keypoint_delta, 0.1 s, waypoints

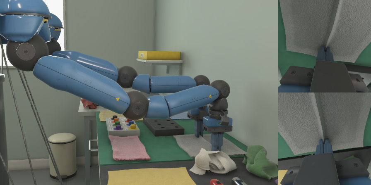R 292 365 993, 1 100 0, 98 -1 18, 5. L 266 364 1177, 0 100 0, -98 0 -18, 5. Base. Camera 1181, 0 15 99, 100 -1 0

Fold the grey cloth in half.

R501494500503500501493500499 L500494500505500501495500499 B500500500
